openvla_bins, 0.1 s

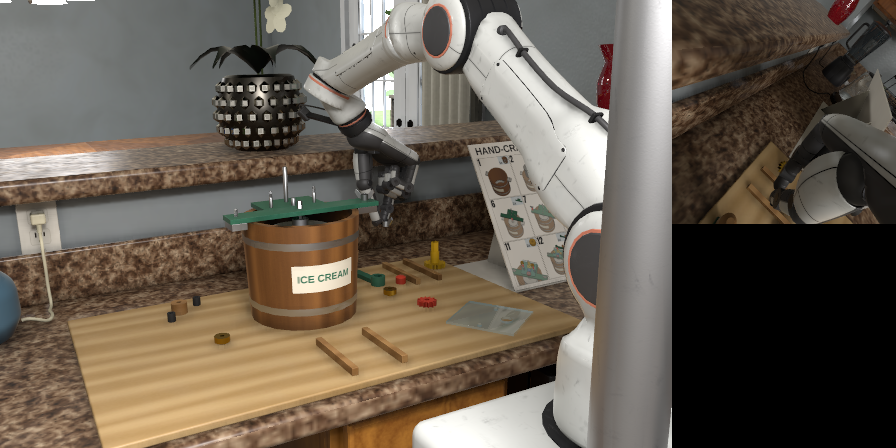R 90 -18 1326, 1 98 17, 80 -11 59, 0, tips 21 58 176, 23 77 178, 9 64 89, -14 60 80, -31 59 73. Base. Camera 430, -3 -97 -24

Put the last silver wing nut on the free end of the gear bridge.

120 119 115 125 123 127 0 128 128 128 128 128 128 128 128 128 128 128 128 128 128 128 128 128 128
